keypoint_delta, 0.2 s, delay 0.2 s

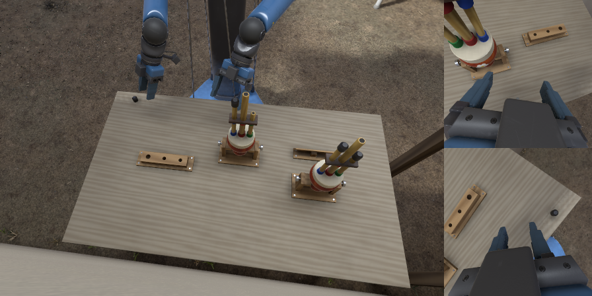R -283 740 585, -33 89 -31, -64 3 77, 43. L 5 709 525, -34 78 -52, -83 2 56, 94. Base. Camera 881, -1 90 44, 100 2 0

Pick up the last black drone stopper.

R466529513471505520505504540 L500500500 B500500500
